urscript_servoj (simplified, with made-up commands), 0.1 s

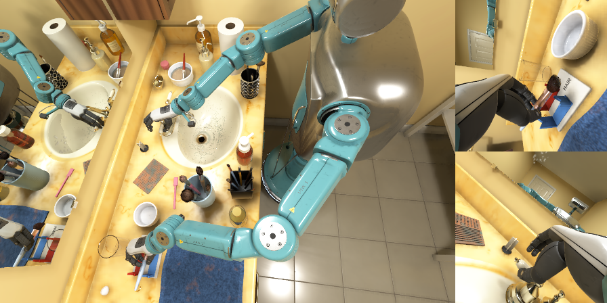R joints 81 -14 -95 35 19 -32 77, 700 130 75, 41 20 -89, 86 24 45, 39, tips 15 19 124, 21 74 125, 5 74 125. L joints 86 66 -94 69 42 -39 24, 601 619 83, 7 55 -83, -99 -3 -10, 9, tips 16 -34 124, 22 -58 125, 4 -58 125. Torso joints 292. Base. Camera 274 541 859, 14 -40 -91, -98 -15 -8
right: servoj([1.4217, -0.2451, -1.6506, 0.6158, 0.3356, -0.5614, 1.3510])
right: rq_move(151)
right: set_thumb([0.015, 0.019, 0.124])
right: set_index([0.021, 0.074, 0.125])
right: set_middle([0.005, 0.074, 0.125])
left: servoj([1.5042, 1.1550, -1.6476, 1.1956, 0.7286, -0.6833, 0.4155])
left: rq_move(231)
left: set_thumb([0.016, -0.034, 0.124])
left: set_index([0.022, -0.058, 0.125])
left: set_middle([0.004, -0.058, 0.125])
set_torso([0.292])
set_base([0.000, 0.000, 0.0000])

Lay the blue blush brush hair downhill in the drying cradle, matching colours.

right: servoj([1.4233, -0.1348, -1.6490, 0.8497, 0.2954, -0.6818, 1.4033])
right: rq_move(172)
right: set_thumb([0.017, 0.027, 0.123])
right: set_index([0.021, 0.073, 0.126])
right: set_middle([0.004, 0.073, 0.125])
left: servoj([1.5121, 1.1416, -1.6988, 1.1974, 0.6741, -0.6846, 0.5168])
left: rq_move(255)
left: set_thumb([0.018, -0.050, 0.118])
left: set_index([0.020, -0.045, 0.120])
left: set_middle([0.004, -0.054, 0.124])
